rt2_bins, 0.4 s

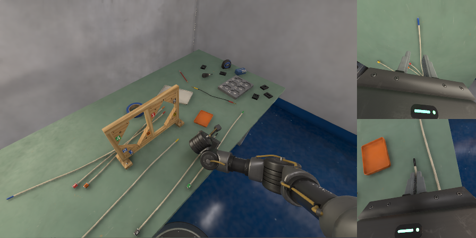R 583 -184 17, 55 -44 -71, -63 -78 0, 4. L 312 690 165, 4 -28 -96, 99 17 0, 32. Base. Head 0 50. Camera 127 1 725, 64 0 -76, 0 -100 0

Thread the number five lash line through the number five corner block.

0 133 142 148 138 119 165 255 159 84 133 127 118 109 181 128 128 128 128 128
